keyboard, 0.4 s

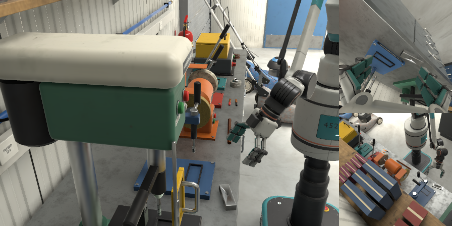R 219 628 952, -53 85 -3, 26 13 -96, 120. Camera 766, -1 44 90, 100 3 0

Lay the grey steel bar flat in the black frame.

> a10 f42 s65 k8 e10 j8
